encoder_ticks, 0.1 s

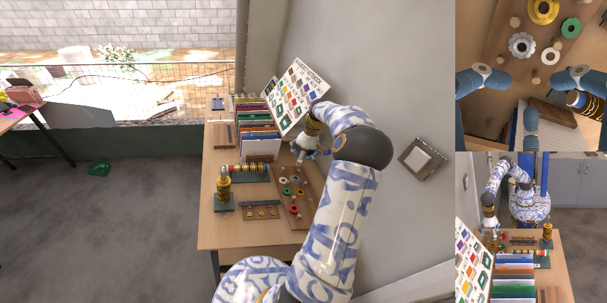R joints 34 42 20 71 -14 70 -100, 578 -207 160, 0 1 -100, 5 100 1, 44, tips 0 -30 132, 26 15 132, -26 15 132. Torso joints 505. Base. Camera 24 146 735, 73 -4 -68, -5 -100 0
2434,2524,2279,2860,1894,2841,905,44,0,-30,132,26,15,132,-26,15,132,505,0,0,2048

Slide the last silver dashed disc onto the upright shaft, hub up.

2438,2577,2268,2872,1877,2772,893,44,0,-30,132,25,14,133,-26,15,132,505,0,0,2048
